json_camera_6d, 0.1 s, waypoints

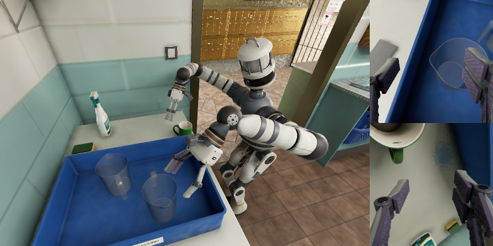R -74 -36 934, -29 94 19, -17 15 -97, 60. L -16 168 503, -60 79 13, -51 -50 70, 84. Camera 675, 0 -81 -59
{"right": {"position": [-0.074, -0.036, 0.934], "rotation": [0.943, 0.311, -0.121, -0.173, 0.145, -0.974], "gripper": 0.060}, "left": {"position": [-0.016, 0.168, 0.503], "rotation": [-0.616, -0.351, -0.706, -0.510, -0.505, 0.696], "gripper": 0.084}}

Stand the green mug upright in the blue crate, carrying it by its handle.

{"right": {"position": [-0.078, -0.035, 0.947], "rotation": [0.967, 0.197, -0.163, -0.223, 0.334, -0.916], "gripper": 0.060}, "left": {"position": [-0.016, 0.168, 0.503], "rotation": [-0.616, -0.350, -0.706, -0.510, -0.505, 0.696], "gripper": 0.084}}
